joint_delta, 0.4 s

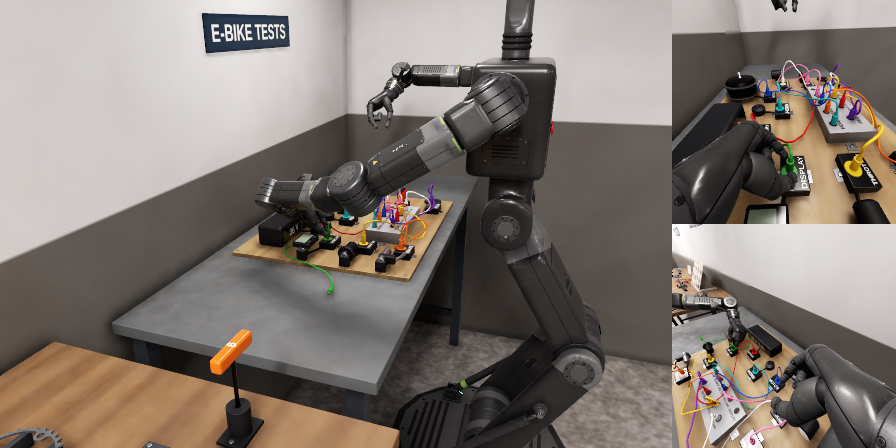R joints 86 78 -86 79 136 -73 -25, 429 -400 1113, -29 50 -82, 86 50 0, 12, tips 15 28 124, 15 66 125, 6 43 74, -10 40 66, -21 39 59. L joints 55 13 -59 43 105 -80 -50, 467 25 880, -54 -20 -82, -26 96 -7, 11, tips 16 -29 125, 15 -66 125, 7 -43 68, -10 -41 62, -22 -40 55. Torso joints 388. Base. Camera -79 1299 1421, 35 -87 -35, -93 -37 -2

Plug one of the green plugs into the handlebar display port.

Rt500500500i500500500m500500500r500500499l501500500 L507499502495501494501499t499500500i500501500m500500503r500500503l500500503 B500500500
